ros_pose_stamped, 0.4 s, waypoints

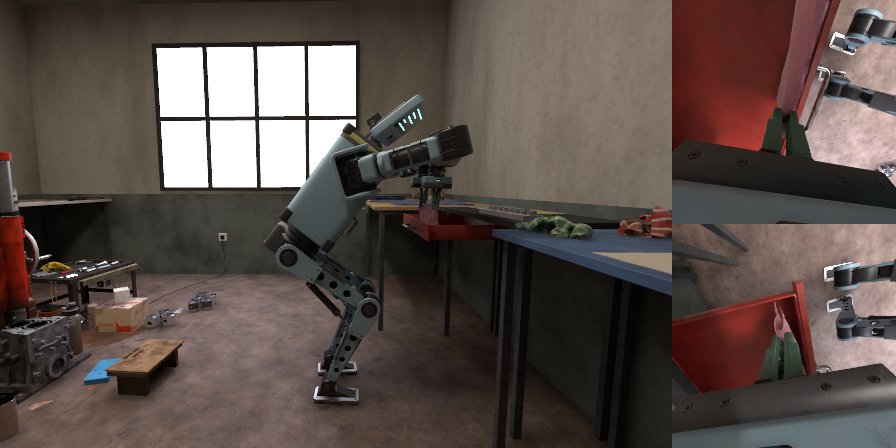R 405 -114 840, -2 -1 -100, -100 1 2, 3. L 404 93 842, -3 -1 -100, -100 1 3, 7. Base. Camera 24 -1476 921, -2 99 -11, 100 2 0
right_pose: {position: {x: 0.4047, y: -0.1136, z: 0.8400}, orientation: {x: 0.703, y: -0.711, z: -0.005, w: 0.011}}
right_gripper: {position: 0.0030}
left_pose: {position: {x: 0.4039, y: 0.0934, z: 0.8417}, orientation: {x: 0.705, y: -0.709, z: -0.006, w: 0.013}}
left_gripper: {position: 0.0067}
base: {forward: 0.0000, left: 0.0000, turn_left: 0.000}

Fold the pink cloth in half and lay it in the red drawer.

right_pose: {position: {x: 0.4274, y: -0.1140, z: 0.8231}, orientation: {x: 0.702, y: -0.711, z: -0.024, w: 0.031}}
right_gripper: {position: 0.0000}
left_pose: {position: {x: 0.4266, y: 0.0936, z: 0.8242}, orientation: {x: 0.705, y: -0.708, z: -0.024, w: 0.032}}
left_gripper: {position: 0.0059}
base: {forward: 0.0001, left: -0.0001, turn_left: 0.000}
